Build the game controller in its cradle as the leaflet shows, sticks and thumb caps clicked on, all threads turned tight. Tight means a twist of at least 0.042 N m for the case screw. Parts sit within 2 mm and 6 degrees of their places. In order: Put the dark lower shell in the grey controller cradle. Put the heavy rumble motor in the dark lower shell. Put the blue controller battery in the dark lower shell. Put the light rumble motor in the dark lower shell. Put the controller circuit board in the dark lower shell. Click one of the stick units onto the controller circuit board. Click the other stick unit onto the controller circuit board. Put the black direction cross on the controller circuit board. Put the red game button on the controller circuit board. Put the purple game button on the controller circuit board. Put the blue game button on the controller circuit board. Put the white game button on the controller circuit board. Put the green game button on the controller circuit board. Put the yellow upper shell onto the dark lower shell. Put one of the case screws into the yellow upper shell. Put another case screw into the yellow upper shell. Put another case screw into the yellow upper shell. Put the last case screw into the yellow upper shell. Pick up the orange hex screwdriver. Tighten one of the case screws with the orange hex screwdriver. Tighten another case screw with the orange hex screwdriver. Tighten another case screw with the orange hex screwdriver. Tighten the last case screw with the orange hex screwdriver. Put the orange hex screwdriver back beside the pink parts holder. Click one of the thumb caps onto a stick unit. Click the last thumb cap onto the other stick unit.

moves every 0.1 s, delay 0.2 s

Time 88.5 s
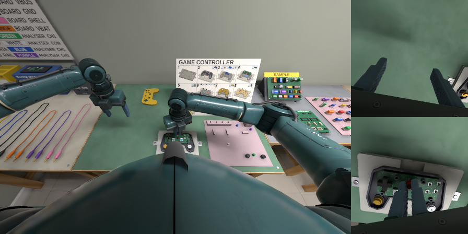C551 R502625325500600498592501540008e575571308 L435606337500600500600500500075e382548283 E500552

R501504500
R500504500
hold
hold
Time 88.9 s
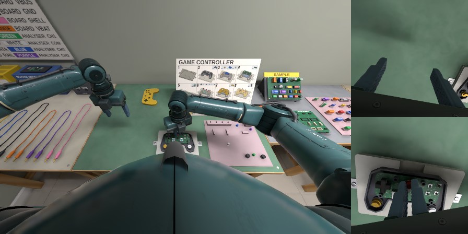C551 R502626325500600499592500540008e575572307 L435606337500600500600500501075e382548283 E500552

hold
R500500500500500500507
hold
hold
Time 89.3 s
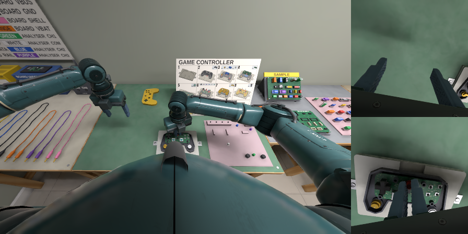C551 R502627325500600499592500540008e575572307 L435606337500600500600500501075e382548283 E500552

hold
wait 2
R501490500
R505480500
R521479503501500500500
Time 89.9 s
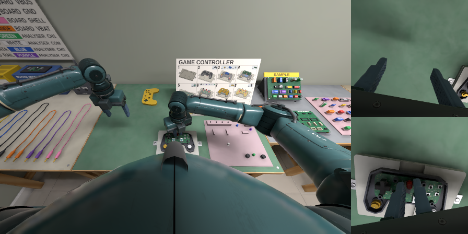C551 R502627325500600499592500540015e575572307 L435606337500600500600500500075e382548283 E500552

R538484505502499501500
R551491506503499502500
R556497506505499502503e554488477
R558499506506499502500
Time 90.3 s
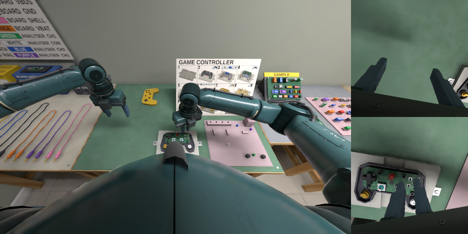C551 R513618327499600502591501540015e584569306 L435606337500600500600500500075e382548283 E500552

R558500507507498502500
R558500507507498503500
R558499507507498503500
R558499507508498503500
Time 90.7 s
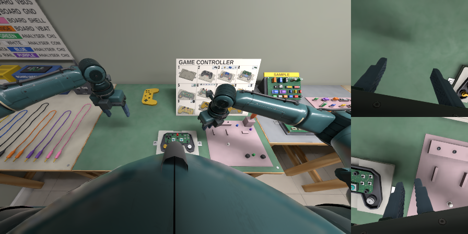C551 R539618330495599511591500542018e607564294 L435606337500600500600500500075e382548283 E500552

R558500507508499503500
R558500507507499503503
R558499507507498503500
R558499507506498503500
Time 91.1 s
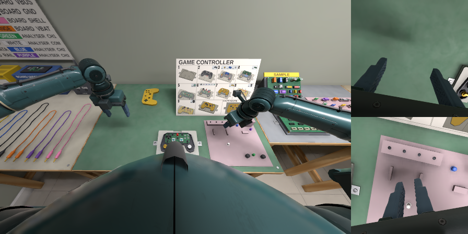C551 R564618333489597522590500544018e625556274 L435606337500600500600500500075e381548283 E500552

R557500507505499503500
R553504506504499502500
R545509504503499501500
R527515502
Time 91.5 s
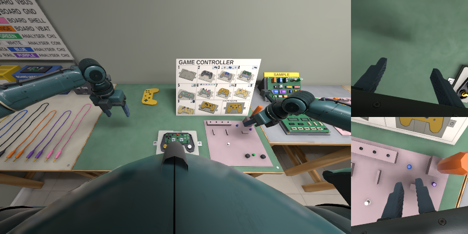C551 R589618337483594530589501546021e633547258 L435606337500600500600500501075e382548283 E500552

R510518501
R501512500
R499504500
L500500500
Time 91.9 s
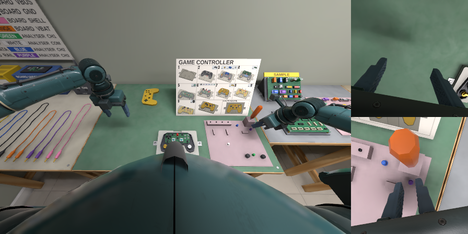C551 R599624338482593532588501547021e634546255 L435606337500600500600500501075e382548283 E500552

hold
hold
R500506501501500500495
R500511501
R500514500
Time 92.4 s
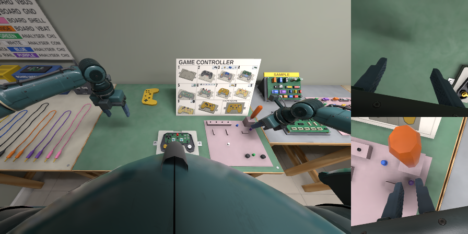C551 R599625338483593532588500547021e634546255 L435606337500600500600500500075e382548283 E500552

R500514500
R500513500
R500509500
R500504500
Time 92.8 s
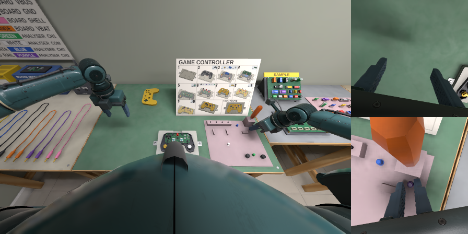C551 R599631338482593533588500547016e633548256 L435606337500600500600500500075e382548283 E500552

hold
hold
R500500500500500501492
hold
hold
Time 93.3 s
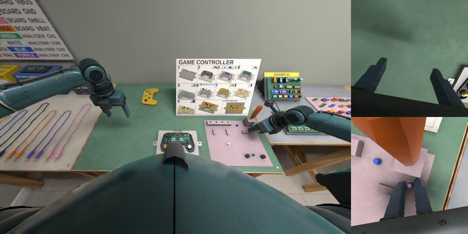C551 R599632338483593533588500547016e633549257 L435606337500600500600500500075e382548283 E500552

hold
hold
hold
R499491500
R496482497499500499497
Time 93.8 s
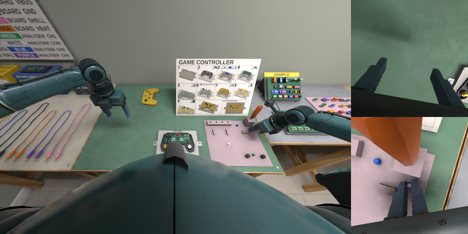C551 R599632338482593533588501547009e633549257 L435606337500600500600500500075e382548283 E500552

R487479486496497497507
R477483475491494495500
R471491469488492493500
R467497469487490492500e497504513
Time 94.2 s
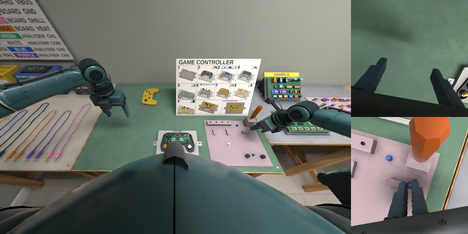C551 R595625334484595528587500550009e634547255 L435606337500600500600500501075e382548283 E500552

R460499473489490493500
R453497478493491496500
R447498487498491500500
R443497497502489503500
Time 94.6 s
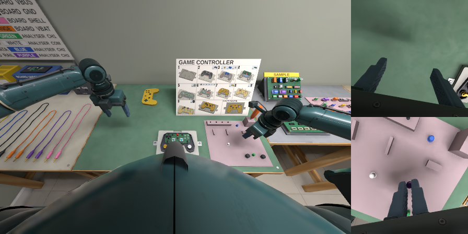C551 R579623321492599510579500562009e632548260 L435606337500600500600500501075e382548283 E500552

R441497502505486505500
R441497504506485507500e483515529
R441497504506484508500e480516529
R441496505506484508500e477517529
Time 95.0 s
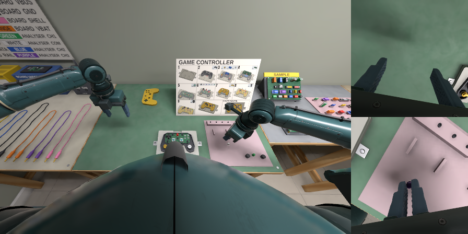C551 R554622319485598512566501575009e626557271 L435606337500600500600500500075e382548283 E500552

R441496504505484507500
R442496504504486507500
R445498503503489506500
R452501502502492505500
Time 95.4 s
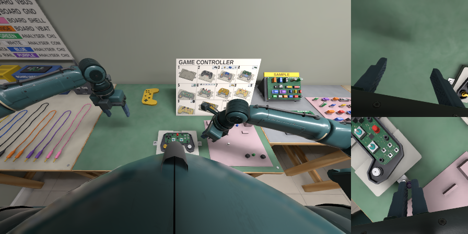C551 R528620320471595514546501589009e616564284 L435606337500600500600500500075e382548283 E500552

R470508502
R488514501500498501500
R498510500
R500504499500500500500
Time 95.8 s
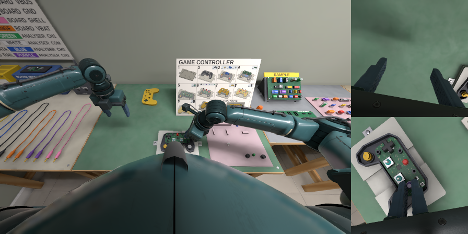C551 R511623321464593513537501593009e603571293 L435606337500600500600500500075e382548283 E500552

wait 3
R500500500
R500501500
hold
R500501500
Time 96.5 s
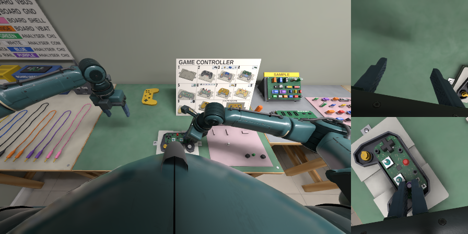C551 R511624321464593513537501593009e603572293 L435606337500600500600500500075e382548283 E500552

R500502500
R500503500
R500504500
R500504500500500499500
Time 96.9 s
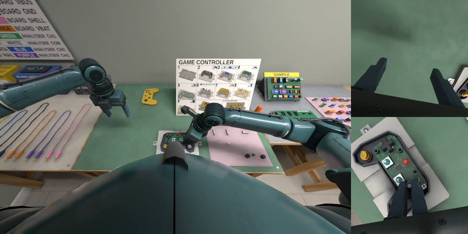C551 R511625321464593513537501593009e603572293 L435606337500600500600500501075e382548283 E500552

hold
R500501500
hold
hold
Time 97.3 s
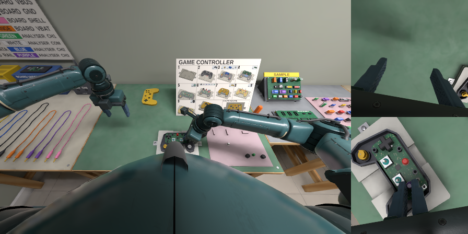C551 R511627321465593513537501593009e602573293 L435606337500600500600500501075e382548283 E500552

hold
R500500500500500500510
R500500500500500500506
hold
hold
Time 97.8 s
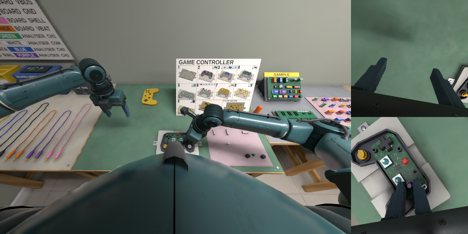C551 R511627321465593513537501593018e602573293 L435606337500600500600500500075e382548283 E500552

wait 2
R500490500
R504481501
R520480507500501499500
R537484512498502497503
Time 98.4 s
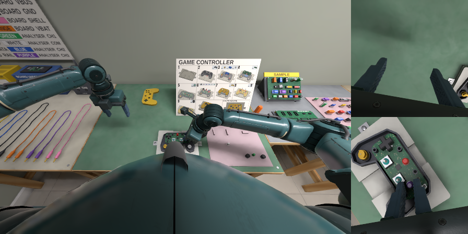C551 R511625321465593513537501593015e602572293 L435606337500600500600500500075e382548283 E500552

R548491516497503494500
R554499517497504492500
R556502517496505491500
R558502518495505490500e516483489
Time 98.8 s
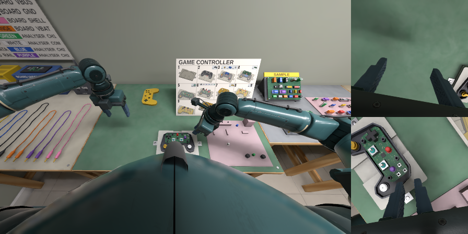C551 R525618326470595512539501592018e611565290 L435606337500600500600500500075e381548283 E500552

R558502518495505490500e512484492
R557502517495505490503e509488493
R557502517495505490500e507491494
R556502517495505491503e505492496
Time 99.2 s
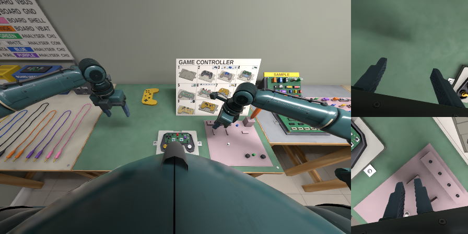C551 R550619334484599507546501589018e618558285 L435606337500600500600500500075e382548283 E500552

R553503516496504493500
R546505514497503495500
R530511509
R513515504
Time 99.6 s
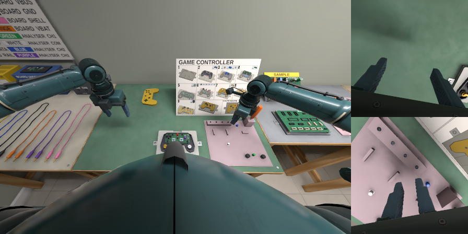C551 R574620342497600501552501585021e621555282 L435606337500600500600500501075e382548283 E500552

R503511502500500499500
hold
hold
hold
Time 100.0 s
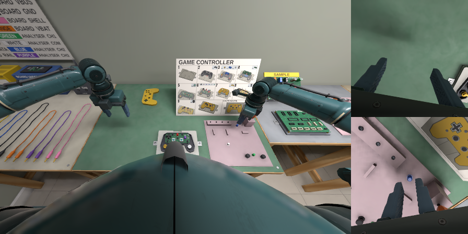C551 R582625345500600499553501585021e621556282 L435606337500600500600500501075e382548283 E500552

hold
R500506499500500500495
R500511499
R500514500
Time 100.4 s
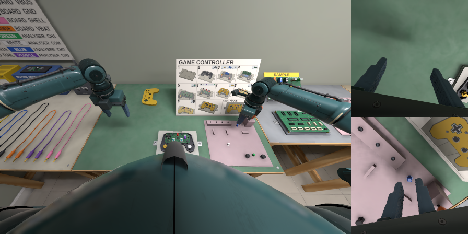C551 R582625345500600499553500585021e621556282 L435606337500600500600500501075e382548283 E500552

R500514500
R500512500
R500509500
R499505500
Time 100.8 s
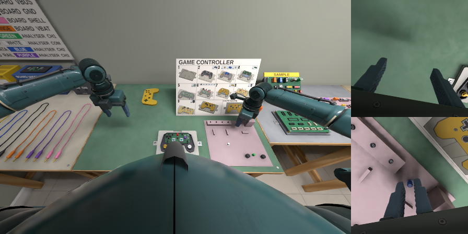C551 R582631344500600499553501585016e620558282 L435606337500600500600500500075e382548283 E500552

hold
hold
R500499500500500500492
hold
hold
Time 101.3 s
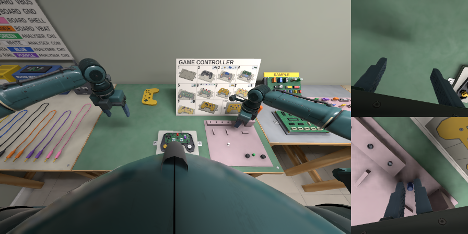C551 R582633344500600499553501585016e619559282 L435606337500600500600500500075e382548283 E500552

hold
hold
R500500500500500500497
hold
hold
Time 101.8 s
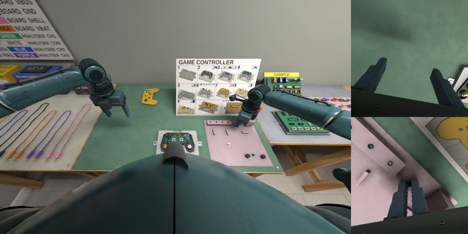C551 R582633344500600499553501585009e619559282 L435606337500600500600500500075e382548283 E500552

R499491500
R495481499
R480478495500503500500
R463482491500507500500
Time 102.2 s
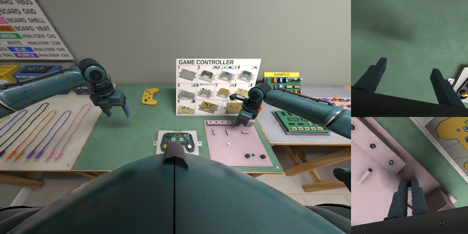C551 R582630344500600499553501585009e620558282 L435606337500600500600500500075e382548283 E500552

R450489489500510500500e489502515
R445494487500513500500e484505519
R444496486500515500500e480509520
R444496486500516500500e476512521
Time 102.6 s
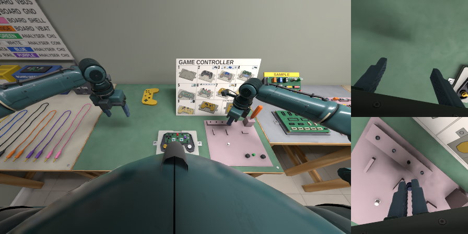C551 R565623340500600499563500578009e617557286 L435606337500600500600500501075e382548283 E500552

R443497486500517501500e472512523
R443497487500518501500
R444496487499517500500
R444496486499515500500
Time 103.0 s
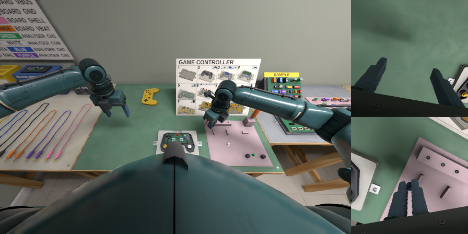C551 R540622333500600500580500560009e607562295 L435606337500600500600500500075e382548283 E500552

R447498487500512501500
R453501488500509501500
R470508492500505500500
R487514497
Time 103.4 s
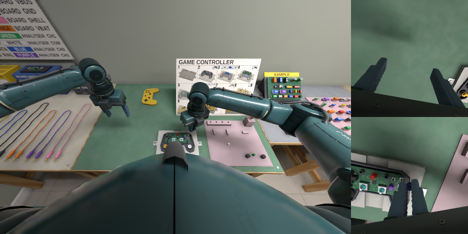C551 R516620327500600499591500543009e590568304 L435606337500600500600500500075e382548283 E500552

R497511500
hold
hold
hold
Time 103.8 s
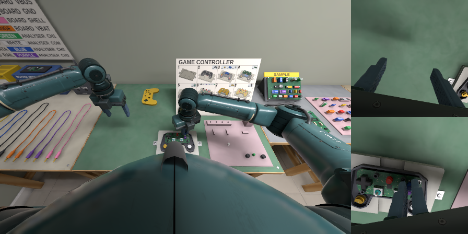C551 R510624326500600499592500540009e583571306 L435606337500600500600500500075e381548283 E500552

hold
R501501500
R501503500
R501504500
R501503500
R500504500
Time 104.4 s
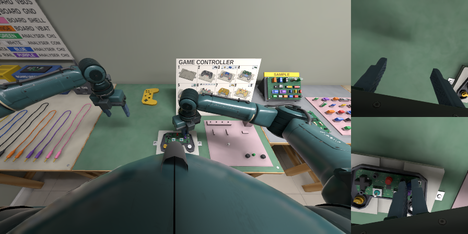C551 R511625326500600499592500540009e583571305 L435606337500600500600500500075e382548283 E500552

R500504500
hold
R500501500
hold
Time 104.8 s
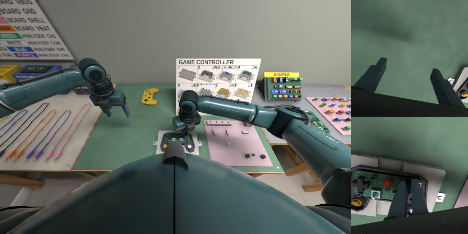C551 R511627326500600499592500540009e583572305 L435606337500600500600500501075e382548283 E500552

hold
hold
R500500500500500500507
hold
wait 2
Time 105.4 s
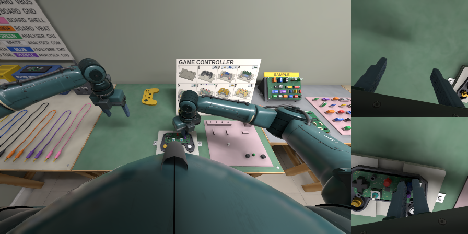C551 R511627326500600499592500540015e583572305 L435606337500600500600500501075e382548283 E500552

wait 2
R500491500
R503482500e505490503
R516480497e517487499
R531483493500499500500
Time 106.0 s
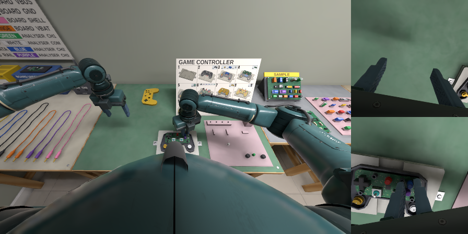C551 R511624326500600499592500540016e583572305 L435606337500600500600500500075e382548283 E500552

R543491491500498500500
R550498489500498500504
R553502489499498500500
R553502489499497500504
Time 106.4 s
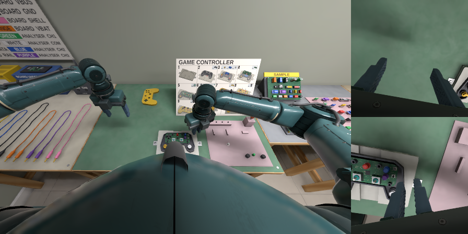C551 R526619323500600499591500542016e595567302 L435606337500600500600500500075e382548283 E500552

R552502489500497500500
R552502489500498499500
R548505490500498499500
R541508491
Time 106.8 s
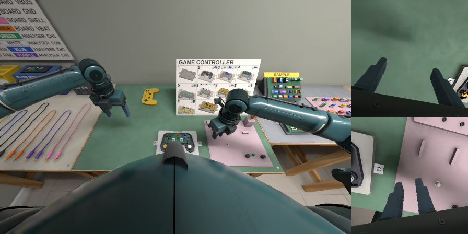C551 R549619318499600499589501545021e615562287 L435606337500600500600500500075e382548283 E500552

R526511494
R510513498
R502510500
hold
